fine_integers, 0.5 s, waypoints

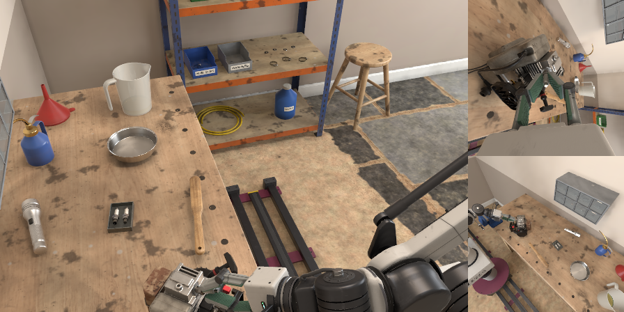R 502 -142 181, 66 -59 -47, 19 -48 86, 10. Camera 583 284 863, -22 -73 -65, -96 29 0
50170,-14178,18125,20352,6330,6527,995

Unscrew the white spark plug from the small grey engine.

50164,-14173,18218,13808,15401,22,38
